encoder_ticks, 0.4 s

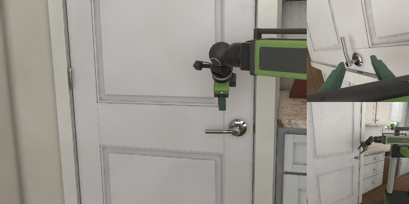R joints 77 20 -40 -63 -26, 52 -673 1020, -46 -57 -68, -46 -51 73, 63. Torso joints 694. Camera 907 470 1305, -44 -87 -20, -89 46 -3
2927,20,1593,1334,1748,63,694

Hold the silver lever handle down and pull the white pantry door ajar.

2927,20,1594,1333,1747,63,646
